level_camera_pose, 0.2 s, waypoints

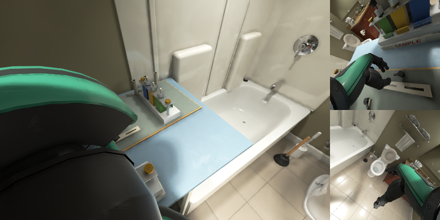R 584 42 -139, 0 100 0, 76 0 65, 96, tips 15 -12 123, 21 106 124, 4 106 125, -13 107 122, -28 104 102. L -249 465 324, 0 100 0, -90 0 45, 24, tips 15 -27 125, 24 -67 126, 7 -66 125, -10 -40 66, -21 -39 60. Base. Head 50 42. Camera 554, -2 69 73, 100 3 0
R646510215500600500576500565096t500500500i500500500m500500500r500500500l500500500 L438616331500600500410500545024t500500500i500500500m500500500r500500500l500500500 B500500500 E500500

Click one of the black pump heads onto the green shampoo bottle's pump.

L434621326500600500418499557024l500499500 E499499
